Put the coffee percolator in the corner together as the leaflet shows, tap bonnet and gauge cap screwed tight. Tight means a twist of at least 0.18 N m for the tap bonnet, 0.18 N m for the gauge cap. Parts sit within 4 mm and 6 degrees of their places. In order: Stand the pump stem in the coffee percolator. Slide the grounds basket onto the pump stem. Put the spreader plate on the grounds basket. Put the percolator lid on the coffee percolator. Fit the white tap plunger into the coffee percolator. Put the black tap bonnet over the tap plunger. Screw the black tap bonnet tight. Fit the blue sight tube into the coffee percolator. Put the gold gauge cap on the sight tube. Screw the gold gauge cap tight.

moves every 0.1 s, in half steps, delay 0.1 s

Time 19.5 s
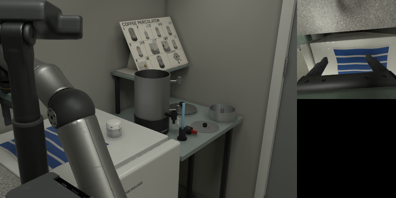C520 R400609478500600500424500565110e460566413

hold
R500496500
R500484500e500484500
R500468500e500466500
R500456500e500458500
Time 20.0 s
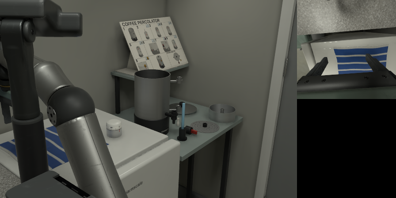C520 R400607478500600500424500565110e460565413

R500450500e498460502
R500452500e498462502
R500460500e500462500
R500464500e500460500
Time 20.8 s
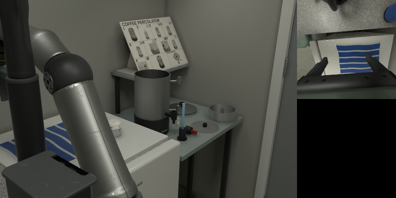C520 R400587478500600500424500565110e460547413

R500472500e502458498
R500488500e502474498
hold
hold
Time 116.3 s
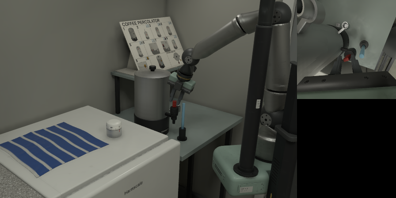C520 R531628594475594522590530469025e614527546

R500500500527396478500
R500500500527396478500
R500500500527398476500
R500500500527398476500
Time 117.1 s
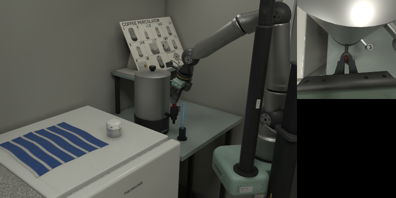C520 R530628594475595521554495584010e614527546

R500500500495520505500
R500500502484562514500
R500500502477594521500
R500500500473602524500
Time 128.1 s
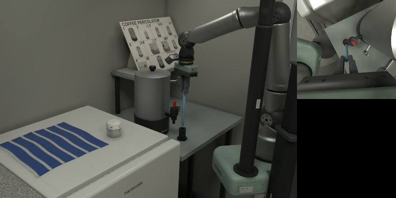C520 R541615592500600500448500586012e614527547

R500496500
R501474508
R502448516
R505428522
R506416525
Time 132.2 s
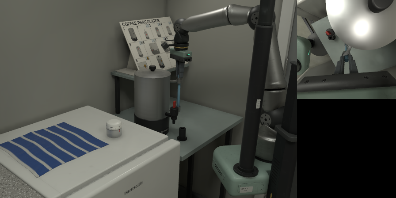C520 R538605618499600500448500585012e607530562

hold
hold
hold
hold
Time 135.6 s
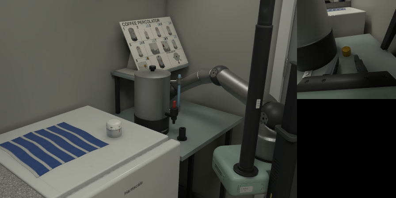C520 R496665651432536436431500573044e588605626

hold
R486504486
R472508472
R465510467498500500500
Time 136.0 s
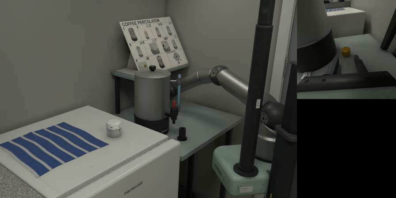C520 R495665650432536436432500573044e587604626

R468510470
R470510474
R475508477
R486504486
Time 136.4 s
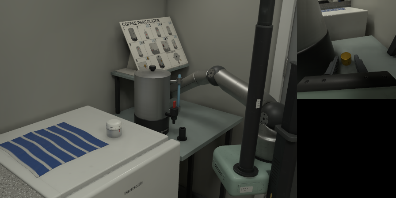C520 R487668644432535436432500573044e584604624

hold
R500500500
R500500500500500500460
R500500500500500500460
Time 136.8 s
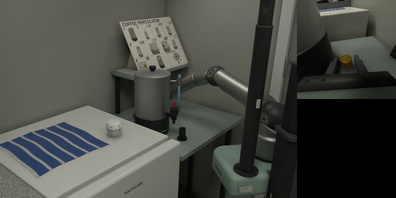C520 R485668642432535436432500573044e583604624

R500500500500500500469
hold
R502498502
R511492509
R519484518
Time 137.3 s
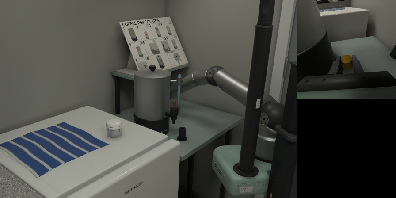C520 R485668642432535436432500573031e583604624

R521480521
R519482518
R512488510
hold
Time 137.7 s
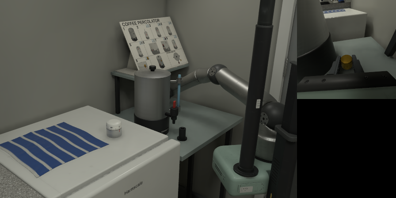C520 R490664646432535436432500573031e585603625

hold
R531496506
R564490511
R589484514
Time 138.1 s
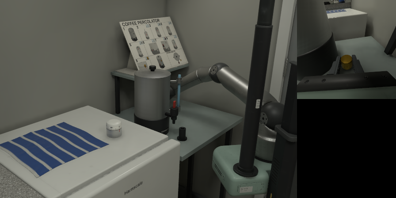C520 R495663647432535436432500573031e587601625

R597480513500498500500
R600466508500496500500
R593452499500494498500
R577432487500494498500
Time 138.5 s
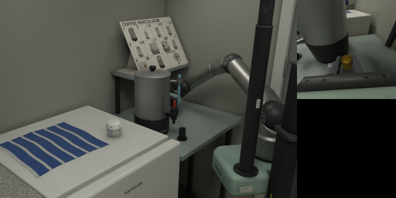C520 R516657649432535436431500572031e601590627

R559418477500492500500
R544408468500492500500
R531404463500492500500
R521400463498490500500
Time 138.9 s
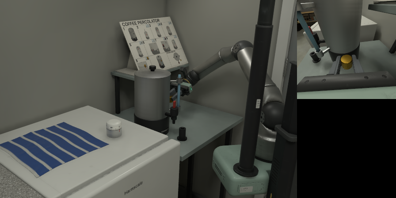C520 R528639644435536433428500569031e611573621

R517398465498492500500
R512398468500492500500
R508396469500492500500
R504398469498492500500
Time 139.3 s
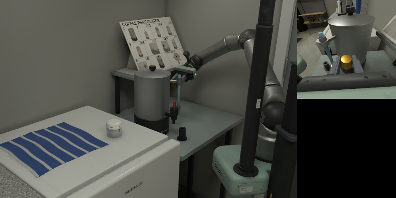C520 R532616636440536429424500565031e614559611

R507400463498492502500
R511414448500492502500
R515430433500492500500
R515466435498494500500
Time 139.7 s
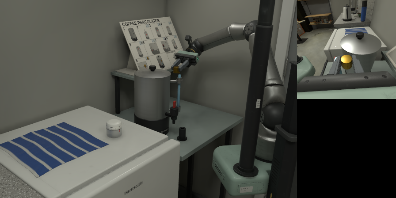C520 R534595626444536425420500560031e616548601

R513498448498494500500
R508506473
R503502492
hold
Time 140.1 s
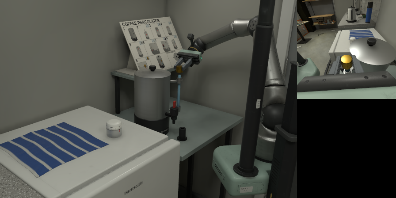C520 R536594616446535423418500558031e618542593

hold
R500516500
R502530502
R502530502
R500522500
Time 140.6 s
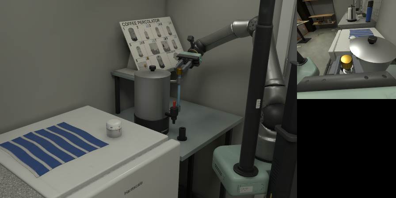C520 R536597616446535423418500557031e618543594

R498520500
R500518500
R500512500
R500504500
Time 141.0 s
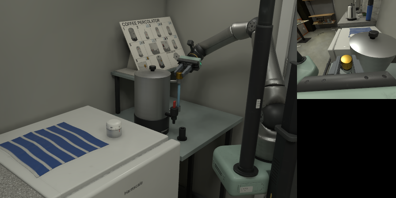C520 R536602616446535423418500557031e617544595

hold
hold
R498504500500524500500
R496504503500548500500
R496504503500556498500
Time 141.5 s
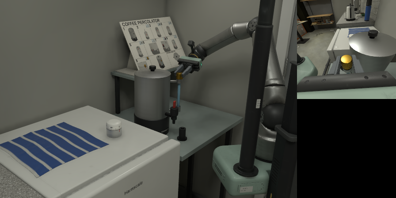C520 R536602617440534427423500563031e619542593

R497504505500556498500
R497504505502556498500
R499504504502556498500
R499504504500556498500
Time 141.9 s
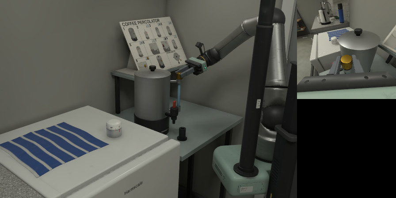C520 R536602617415534459457500590031e622533575

R499504504499552496515
R500504502499532496500
hold
hold
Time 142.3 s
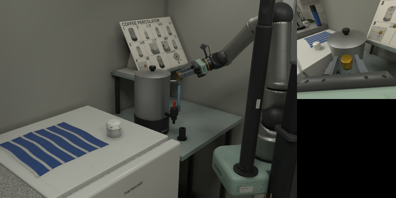C520 R535602618407535492491500600046e621528558

R498500500501496496500
R500502498503482477500
R501504496506468459500
R502504498511464450500
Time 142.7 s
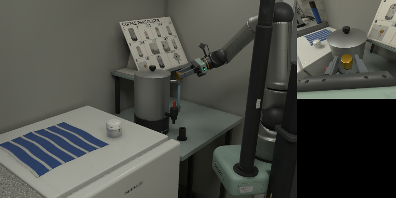C520 R535603618410542487485500599046e621528558

R504504499515464449500
R504504501519464451500
R504504501524462452500
R504502501526462454500
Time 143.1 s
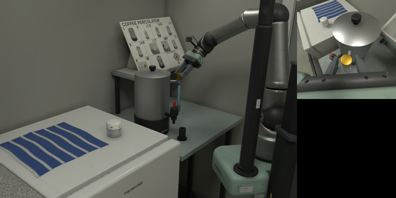C520 R536603618438574472459500591046e619529563

R504504501528464456500
R504504501533464459500
R504504501537462460500
R504502501539462462500
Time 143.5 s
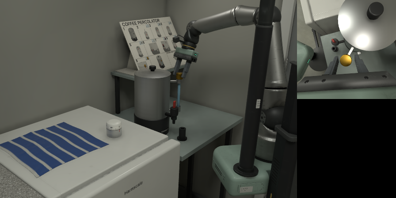C520 R537604618475594478434500575046e613531567

R502502502536466469460
R502500500524478481460
R502500500509492493460
hold
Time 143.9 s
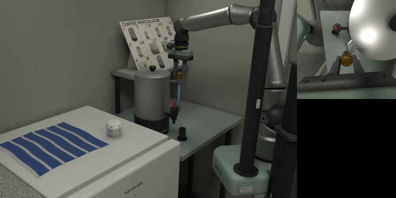C520 R538604618500600500418500557031e609531565

R500500500500508500500
R500500500500542500500
R500500500500576502500
R500500500500590502500
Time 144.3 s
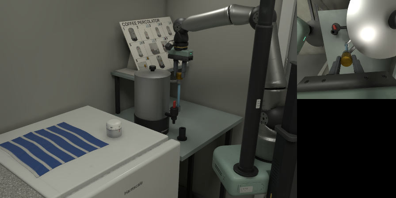C520 R538604618501600500427500568031e609531565

R500502500500594500500
R500502500500594500500
R500502500500592500500
R500502500500594500500
